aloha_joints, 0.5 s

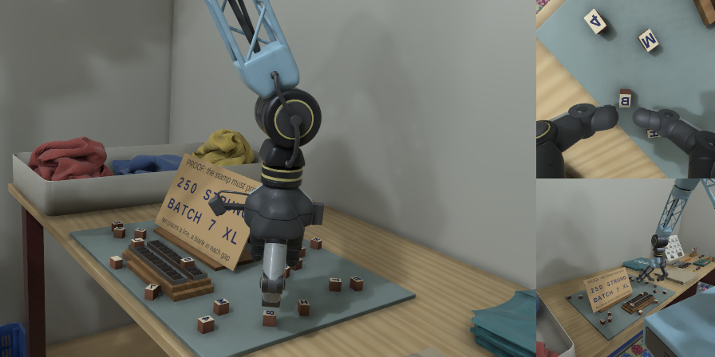R joints 33 44 13 109 -14 29 -76, 636 -204 59, 1 1 -100, 43 90 1, 14, tips 0 -20 158, 30 125 157, 0 18 160, -30 121 160. Torso joints 515. Base. Camera 288 -922 443, 40 88 -25, 92 -39 8
[0.581, 0.763, 0.228, 1.908, -0.241, 0.508, -1.325, 0.09, 0.000, -0.020, 0.158, 0.030, 0.125, 0.157, 0.000, 0.018, 0.160, -0.030, 0.121, 0.160, 0.515, 0.000, 0.000, 0.000]

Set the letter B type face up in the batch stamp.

[0.573, 0.782, 0.221, 1.908, -0.251, 0.485, -1.318, 0.10, 0.000, -0.020, 0.158, 0.030, 0.124, 0.158, 0.000, 0.018, 0.160, -0.030, 0.126, 0.156, 0.515, 0.000, 0.000, 0.000]
